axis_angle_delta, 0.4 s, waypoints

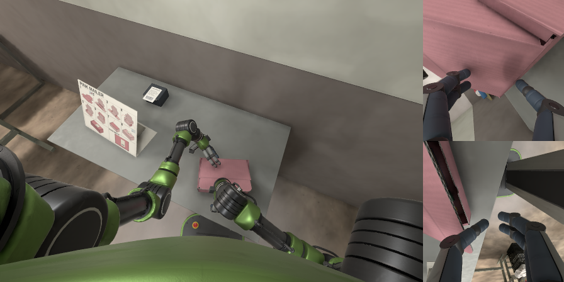R 217 1 208, -17 17 -97, -99 -4 17, 16, tips 0 -17 145, 12 16 147, -12 16 146. L 439 12 108, -53 -66 -53, 69 3 -72, 78, tips 0 48 146, 12 -47 147, -12 -47 146. Base. Camera 96 6 971, 46 4 -89, 9 -100 0

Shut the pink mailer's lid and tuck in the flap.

right position: 0.4 -0.1 -6.2; rotation: 0.03 -1.00 0.02 13.4; gripper: 1.6; thumb: 0.0 0.0 0.0; index: 0.0 0.0 0.0; middle: 0.0 0.0 0.0
left position: -0.1 0.0 0.0; rotation: 0.08 -0.69 0.72 0.7; gripper: 7.8; thumb: 0.0 0.0 0.0; index: 0.0 0.1 0.0; middle: 0.0 0.0 0.0
base: 0.0 0.0 0.0
